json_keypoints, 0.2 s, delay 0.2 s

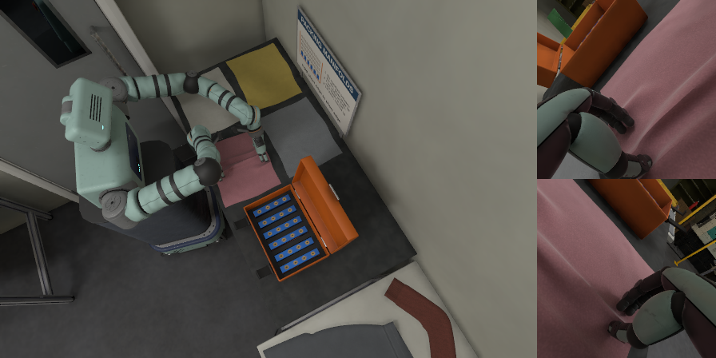R 370 -66 12, 0 -1 -100, 17 -99 1, 16, tips 13 28 103, 17 55 105, 4 59 105. L 557 -34 12, 1 -1 -100, -18 98 -1, 38, tips 13 -13 104, 18 -63 105, 3 -64 105. Base. Camera 541 -613 1319, 2 34 -94, 97 -24 -7
{"right": {"points": [370.0, -64.2, 131.9, 367.4, -48.0, 11.7, 373.4, -83.4, 12.2], "thumb": [13.2, 28.4, 103.4], "index": [17.2, 54.7, 104.6], "middle": [3.6, 59.1, 104.8]}, "left": {"points": [556.5, -32.6, 132.3, 552.4, -5.3, 12.0, 562.5, -62.0, 12.6], "thumb": [12.9, -13.3, 104.1], "index": [17.6, -63.3, 105.1], "middle": [3.3, -63.8, 104.8]}, "base": [0.0, 0.0, 0.000]}

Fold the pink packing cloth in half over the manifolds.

{"right": {"points": [370.1, -63.2, 129.4, 365.8, -37.2, 9.1, 374.9, -91.1, 9.6], "thumb": [12.2, 14.6, 104.3], "index": [17.6, 63.3, 105.6], "middle": [3.7, 62.4, 105.6]}, "left": {"points": [556.9, -31.4, 129.7, 555.9, -22.8, 9.6, 559.4, -42.4, 9.8], "thumb": [15.3, -42.3, 97.3], "index": [16.7, -44.2, 101.4], "middle": [3.3, -52.8, 102.6]}, "base": [-0.1, 0.2, 0.000]}
